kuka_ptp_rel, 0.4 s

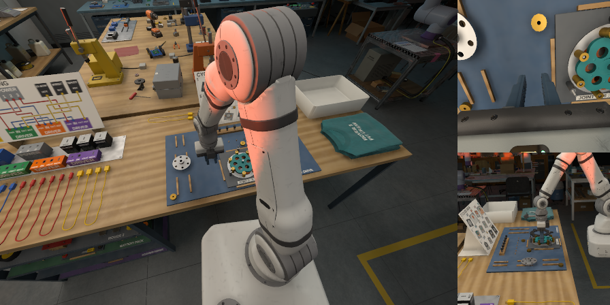R joints -24 22 126 -1 32 18, 440 169 92, 0 -1 -100, 11 -99 1, 24. Torso joints 544. Base. Head -6 52. Camera -2 142 708, 61 -7 -79, -11 -99 0

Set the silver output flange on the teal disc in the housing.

PTP_REL {A1 -8.23, A2 8.49, A3 -14.09, A4 -0.05, A5 5.61, A6 8.27}
